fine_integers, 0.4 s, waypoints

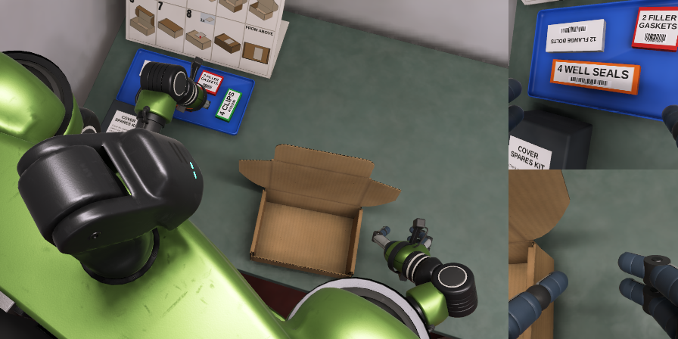R 442 -242 1002, 56 26 -79, 41 -91 -1, 40, tips 0 -29 145, 12 28 147, -12 28 147. L 447 373 985, 23 50 -83, 30 -85 -43, 111, tips 0 65 146, 12 -63 147, -12 -63 147. Base. Camera 6 -159 2218, 29 20 -94, 57 -82 0
44188,-24197,100247,-27811,-5895,-9572,3963,0,-2882,14543,1152,2783,14663,-1152,2801,14679,44747,37259,98462,-25907,-3291,-4195,11106,0,6479,14580,1152,-6336,14673,-1152,-6338,14669,0,0,0

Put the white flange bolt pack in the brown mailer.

44201,-24101,100256,-27815,-5901,-9575,3940,0,-2890,14539,1151,2795,14657,-1152,2812,14673,50621,48774,94450,-30385,-5134,-435,12610,0,7550,14575,1152,-7447,14665,-1151,-7449,14661,6,7,1
